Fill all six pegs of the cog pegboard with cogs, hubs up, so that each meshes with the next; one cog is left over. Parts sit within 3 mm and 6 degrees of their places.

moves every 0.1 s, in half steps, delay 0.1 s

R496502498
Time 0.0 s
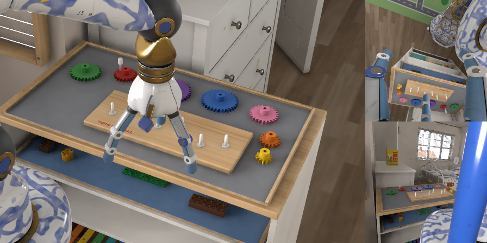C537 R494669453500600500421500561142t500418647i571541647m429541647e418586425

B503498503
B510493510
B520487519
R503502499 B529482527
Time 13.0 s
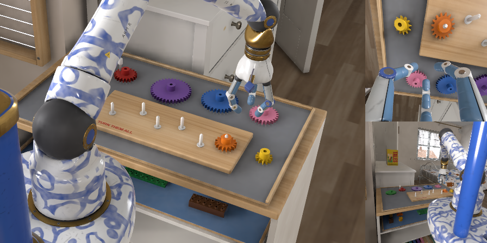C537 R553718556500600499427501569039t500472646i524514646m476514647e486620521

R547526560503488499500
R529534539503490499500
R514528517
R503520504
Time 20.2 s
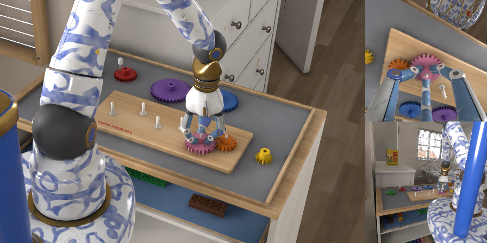C537 R522727534500600501414500551017t500484646i515508646m486508646e473602508

hold
R499502497t500508497i489495495m511493494
R499500497t500501500i499499500m501499500
Rt500499500i501500500m499500500
Rt500499500i501501500m499501500
Rt500498499i501501499m499501499
Rt500498500i502501500m498501500
Rt500494500i505503500m495503500
Rt500498500i502501500m497502500
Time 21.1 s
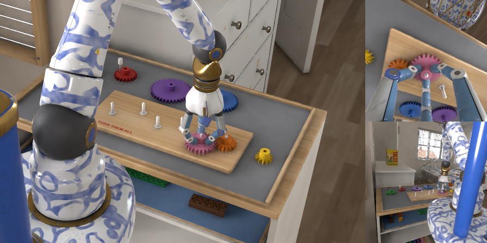C537 R522727534500600501414500551023t500481646i517510646m483510646e473602508

R498490499t500492500i506504500m493504500e496510516
R498476499t500493500i505503500e489502508
R490454506t500495500e481492497
R481436515500502500500e469486490
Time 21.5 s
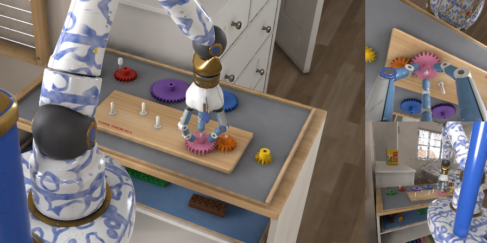C537 R522724534500600501414500551038t500473646i523513646m477513646e471601507

R461448538e463494501
R438476560500502500500e463508523
R424496573499502502500e462518536
R420500575499502502500e462524541
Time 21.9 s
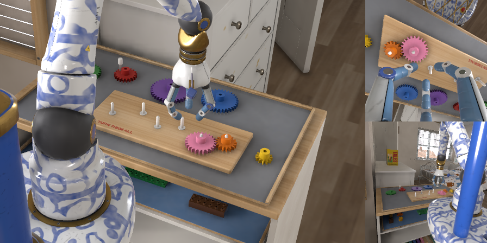C537 R512715544500600501415500552040t500472646i524514646m475514646e462597504

R423502574500504500500
R421502573
R421500573502502501500
R421500573502502501500
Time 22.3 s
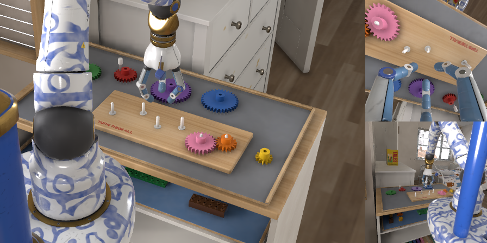C537 R495715561500600500416500554040t500472646i524514646m475514646e453600509

R422500576502504501500e464540546
R422502576e463544548
R422502572500502500500e468546546
R422500572e472550546
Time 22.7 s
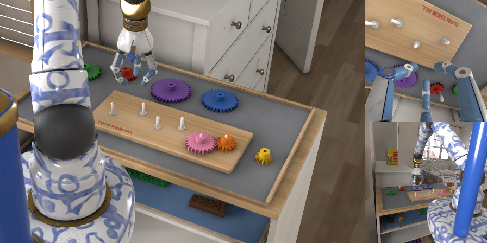C537 R478715578500600500417500556040t500472646i524514646m475514646e444606515

R423500574502502501500e474554547
R424502573502504501500e476558548
R424504573e479564550
R424508573502502501500e484572550
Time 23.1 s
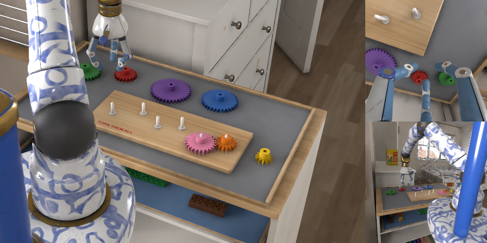C537 R461715595500600499418501558040t500472646i524514646m475514646e437614523

R424516573502502501500e489582553
R426526569502504501500e494592553
R445536552e503588549
R465542531e507574538
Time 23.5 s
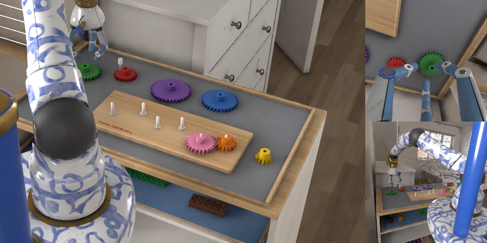C537 R445719611500600499420501559040t500472646i524514646m475514646e432628532

R483534514
R496520503
R502510496
hold
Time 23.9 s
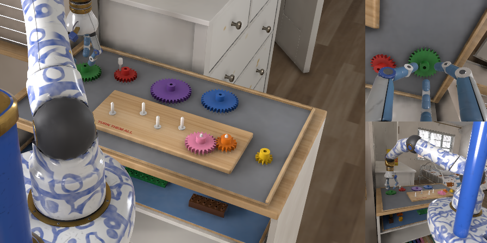C537 R442725615500600499420500560040t500472646i524514646m475514646e431637535

R500502496
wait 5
R500500496
hold
hold
R500502496
R503506495
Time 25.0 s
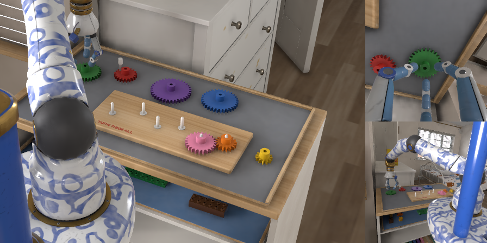C537 R442725615500600500420500559040t500472646i524514646m475514646e431636535

R503510495
R502510496
R502510496
R502510496
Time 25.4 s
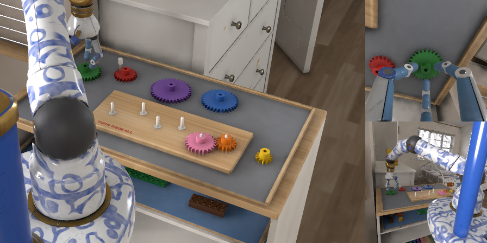C537 R442727615500600500420500559040t500472646i524514646m475514646e432637536

R502512496t500503500i498499500m503499500
R500512496t500504500i497498500m504498500
R498510495
R498510495t500504500i497498500m504498500
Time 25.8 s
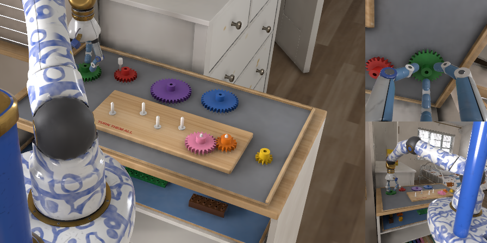C537 R443730615500600500420500560035t500475646i522513646m478513646e432638536

R499510497t500504500i497498500m504498500
Ri497498500m504498500
R500502496t500504500i497498500m504498500
Rt500504500i497498500m504498500
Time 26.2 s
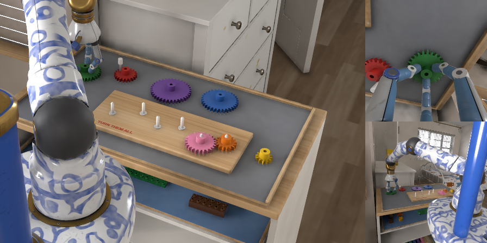C537 R443731615500600500420500560026t500479646i519511646m482511646e432639537

Ri497498500m504498500
Rt500504500i497498500m499500500
Rt500499500i496498500m499500500
Rt500503499i496498498m506496497
Rt500508496i489494494m513492494
R500496496t500508497i492495495m511494495
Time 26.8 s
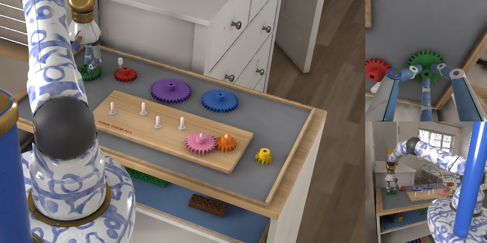C537 R443731615500600500420500559021t500482646i516509647m483510647e432639536

R500484496t500509496i490494495m511494495
R504468493502502501500t500510495i489493494m513493493
R518446480500504500500t500510495i488493493m513492493
R533436464500504500500
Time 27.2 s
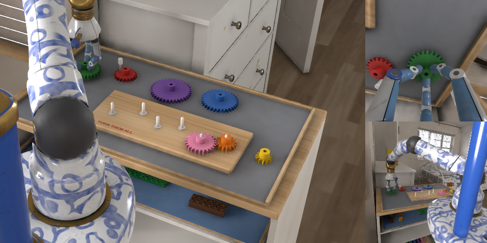C537 R443728614500600500420500560018t500484646i515508646m485509646e432637535

R552444446500506500500t500511494i486492492m514491492
R569460433498508499500t500513494i485491492m516489491e518452476
R577476426498510499500t500514493i483490490m518488489e520460477
R575488425498510499500i483489490e527466480
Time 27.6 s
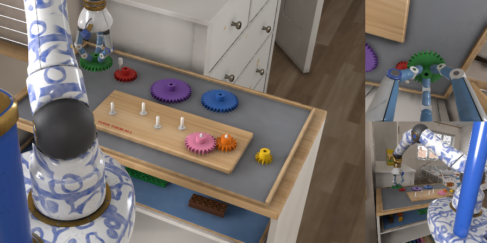C537 R454716604499600500423499564017t500484646i515509645m486509646e434622528

R578494424498508499500e531472485
R580496423498508499500
R579500422498510499500
R578500424498510499500
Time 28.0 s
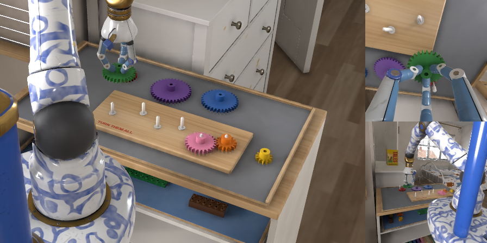C537 R471715588499600500427499569017t500484646i515508645m486508646e440611520

R578500424498508499500
R578500424498508499500e534492496
R578500424498510499500e533496498
R578500424498510499500e539496499
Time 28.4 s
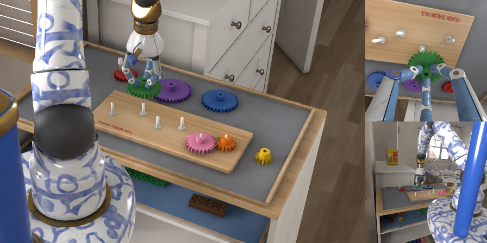C537 R488715571499600500432499574017t500484646i515508645m486508646e447605515

R578502424498510499500e543500501
R572504430500508500500e541504504
R556506444500506500500
R538506459499504497500i484490490m516489490
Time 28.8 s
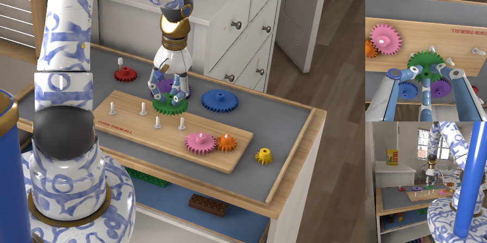C537 R505715555499600500438499578017t500484646i515508645m486508646e456601511

R521508477t500513494i486491492m514490492
R507508490498502499500t500510495i489492494m511491494
hold
R498502499
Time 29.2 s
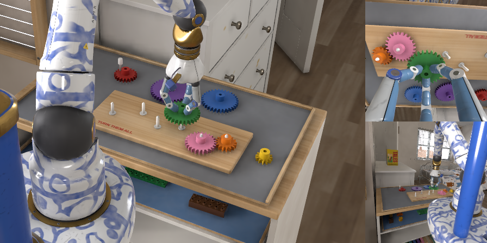C537 R510717550499600500439500580017t500484646i515508645m486508646e459601511

R497502496
hold
hold
hold
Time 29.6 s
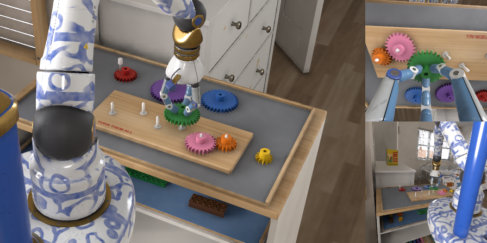C537 R510717550500600499440500580018t500483646i515508645m485508646e459602511

hold
hold
R500500500
hold
R498500499
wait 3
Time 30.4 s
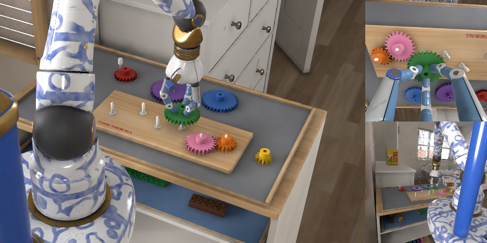C537 R510717550500600499440500580018t500483646i515508645m485508646e459602511

R499504497502500496500
R499508497503502495500
R498510499
R501510498
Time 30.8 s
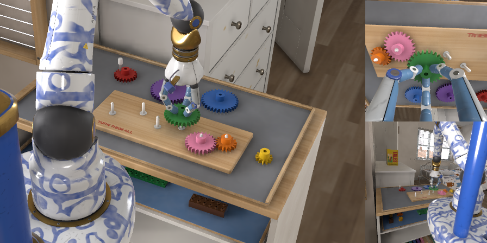C537 R510719550502600501440501580018t500483646i515508645m485508646e458602511

R501510498
R499510497
R497510496
R497510496
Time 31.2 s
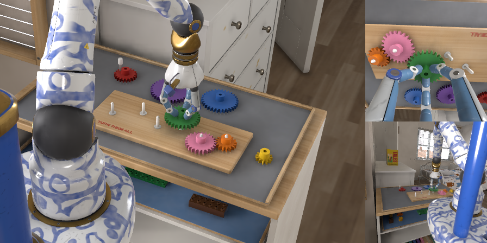C537 R510721550502600501440501580018t500483646i515508645m485508646e459603512

R499510497
R499510497
R499510497
R499508497t501511495i490492495
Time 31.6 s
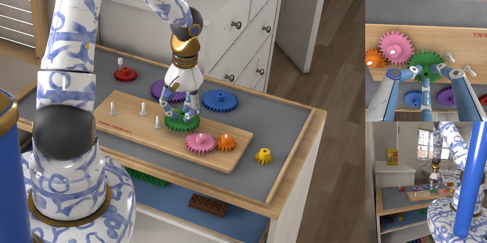C537 R510723550502600501440501580018t500483646i515508645m485508646e459603513

R499508497
R499510497
R499512497
R499510497
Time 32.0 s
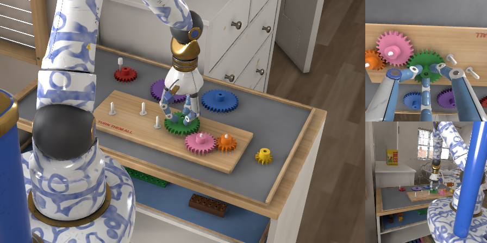C537 R510725550502600501440501580018t500483646i516507646m486508646e460604514

R499510497
R499508497
hold
hold
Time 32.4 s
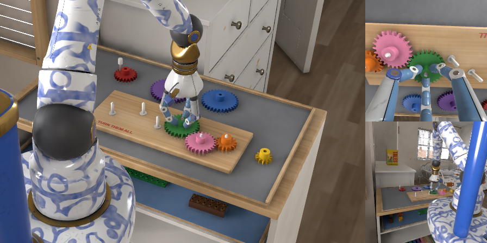C537 R511727550502600501440501580018t500483646i516507646m486508646e461605515

Rt500508496i493495496m507494496
Rt500502499i498499499m502499499
Rt500499500i501500500m499500500
Rt500499500i501501500m499501500
Rt500498500i502501500m498501500
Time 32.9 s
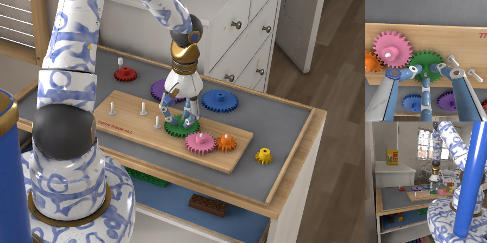C537 R511727550502600501440501580021t500482646i517508646m484509646e461605515

Rt500498500i502501500m498501500
Rt500495500i504502500m495503500
R498498499t500497500i502502500m497502500
R498488499t500493500i505504500m494504500
R500474496
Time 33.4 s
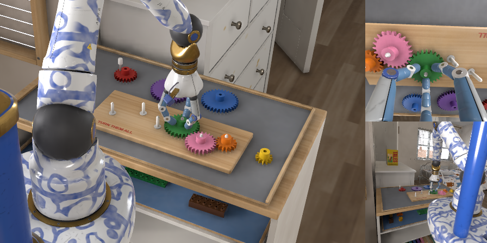C537 R510727550502600501440501580030t500477646i520510646m480511646e461605515

R515460490
R532454483500498500500m498501500e509498496
R559468471500496500500e529508505
R583488461499494502500e551520514
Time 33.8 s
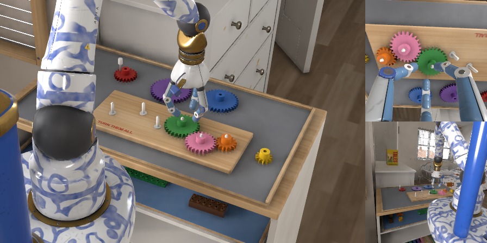C537 R515718548502600501439500580039t500472646i524513646m476514646e461602511

R595500456499494502500e566526517
R596502454500496500500e568530517
R594502453500496500500e568532514
R593506455500496500500e568538512
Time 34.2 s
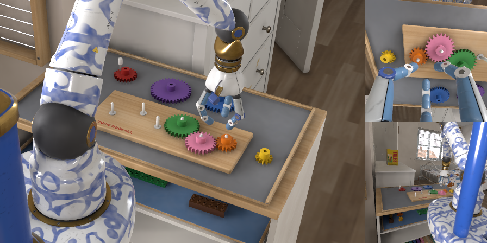C537 R536718538500600500436500577039t500472646i524513646m476514646e473604511

R592512457500496500500e571542511
R586516458501494498500e569546510
R567524466
R540530476500498500500
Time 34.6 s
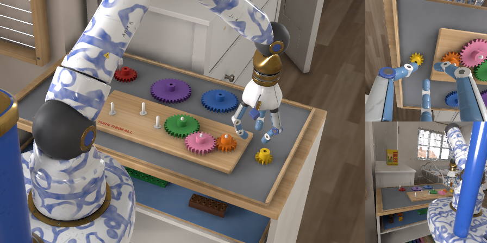C537 R556720529500600500433500575039t500472646i524513646m476514646e487611511

R517526489
R505516496501500498500
R499508497
hold
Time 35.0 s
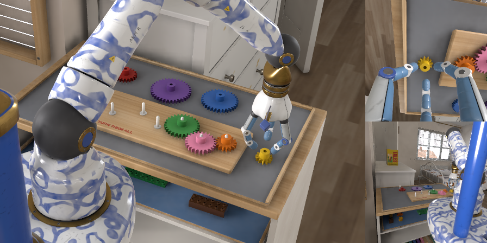C537 R559725527500600500433500574039t500472646i524513646m476514646e493615511

hold
hold
R499502497
R502506496
R502510496
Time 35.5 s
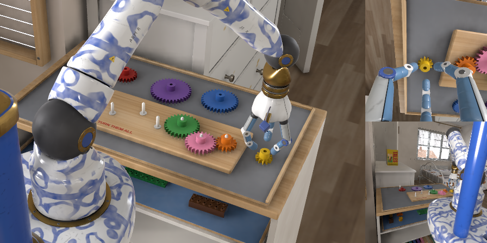C537 R560726527500600500433500574039t500472646i524513646m476514646e493615511

R501510498
R499510497
R499512497
R499512497
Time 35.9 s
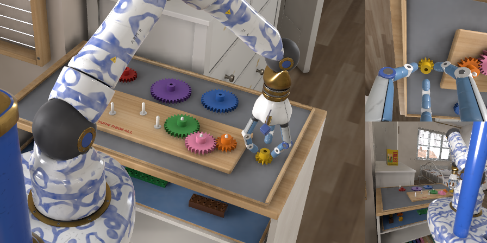C537 R560728527500600500433500574039t500472646i524513646m476514646e494616512

R498510499
R498510499t500504500i496498500m504498500
R499510497
R499510497t500504500m504498500
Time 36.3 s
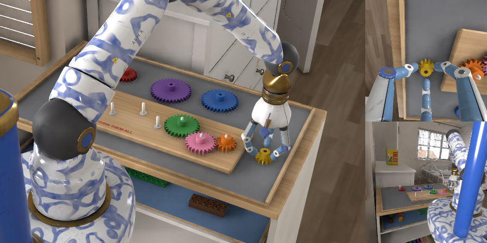C537 R560730527500600500433500574036t500474646i522513646m477513647e495617512

R497510496t500504500i496498500m504498500
R497510496t500504500m504498500
Rt500504500i496498500m504497500
Rt500504500i496498500m504497500
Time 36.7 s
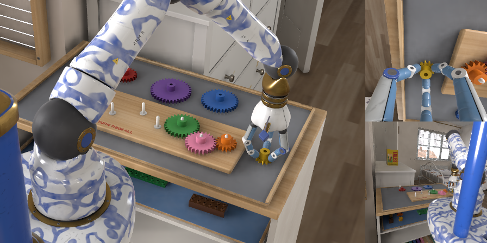C537 R560732527500600500433500574026t500479646i518510646m482511647e496618512

R499500497t500504500i501501500m500499500
Rt500499500i499500500m502499499
Rt500505498i492496497m509495496
Rt500504498i492495497
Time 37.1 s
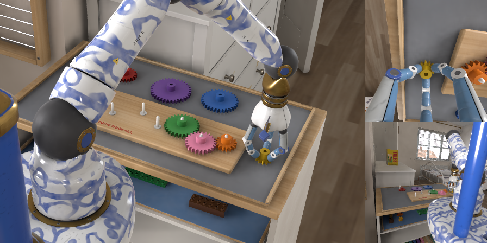C537 R560732527500600500433500574024t500481646i518511647m482510647e496618512

hold
Rt500505498i494496497
R499494497i492496497m507496497
R499482497t500506497i491495495m508496496
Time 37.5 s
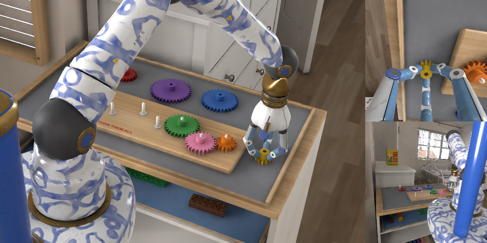C537 R560732527500600500433500574019t500482646i516509646m485508646e496618512

R490464501t500507497i490494495m509495496
R473444508t500508496i489494494m510495495e467480507
R450438516500502500500t500509496i489493494m511494494
R424450522500504500500i488492494m512493494
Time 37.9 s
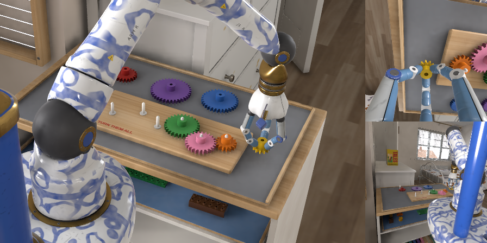C537 R556722528500600500433500574018t500483645i515509646m486508646e491613511

R407466529500506500500t500510495i487492492m513493493
R400478532499506502500t500511495i485491492
R399488534499504502500i484491491m514492492e437488511
R398496533499504502500t500512494i483490490m515492491
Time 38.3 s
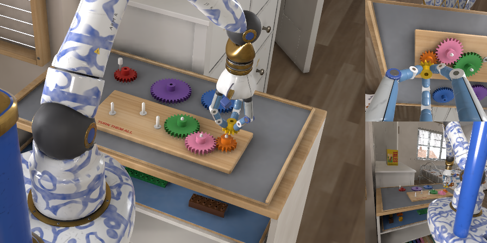C537 R537715535501600501436500577017t500483645i515508646m486508645e476604509

R395500534499506502500t500513494i482490490m516491491
R399500531500506500500t500514493i482489489m517491490
R399502531500504500500
R400504532499504502500e448506515
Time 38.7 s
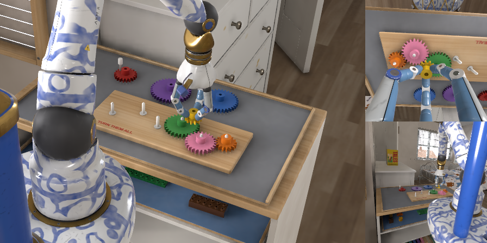C537 R514715543501600501440500580017t500484645i515508646m486507645e462599507

R410504531499504502500t500512494i484490490m514492492
R429506523499504502500t500513494i482489490m516492492
R454506514t500509496i487492493m511495495
R479508505
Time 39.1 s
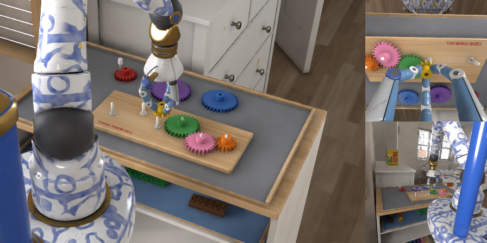C537 R497716550500600500442500581017t500483645i515508646m486507645e452598506

R491508500m511494494
hold
R499502497
hold
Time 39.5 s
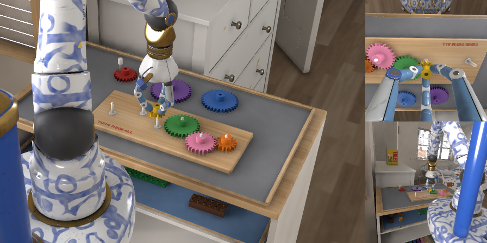C537 R495718550500600500442500581017t500483645i515508646m486508646e451598507

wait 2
R501502498
R503506499
R503510499503500499500
R500510500
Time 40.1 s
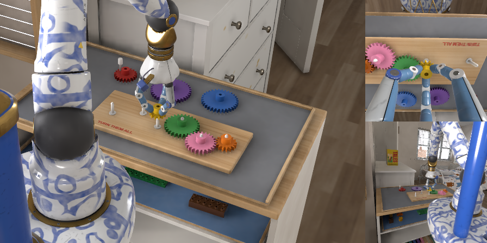C537 R495719551500600500442500581017t500483645i515508646m486508646e451599507

R499510497
R499510497
R499510497
R499510497
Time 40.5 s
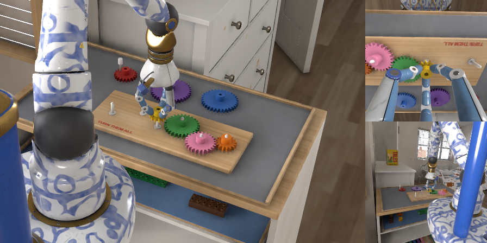C537 R496721551500600501442499581017t500483645i515508646m486508646e452600508

R499510497
R499510497
R499510497
R499510497
